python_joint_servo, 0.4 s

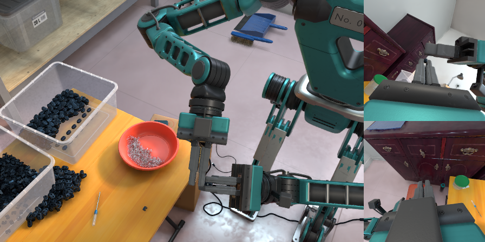R joints 41 56 -45 128 -144 62 -137, 503 -172 357, 77 30 -56, 36 -93 -1, 6. L joints 39 8 -82 78 -108 -41 2, 478 -161 314, 60 -68 42, -77 -34 54, 7. Torso joints 35. Camera 833 -17 954, -56 -32 -76, -51 86 1
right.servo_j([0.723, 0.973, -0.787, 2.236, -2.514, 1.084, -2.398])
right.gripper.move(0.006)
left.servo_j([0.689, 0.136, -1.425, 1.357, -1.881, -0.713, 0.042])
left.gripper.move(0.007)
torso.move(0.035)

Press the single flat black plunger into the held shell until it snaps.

right.servo_j([0.677, 0.985, -0.749, 2.163, -2.508, 1.164, -2.212])
right.gripper.move(0.024)
left.gripper.move(0.000)
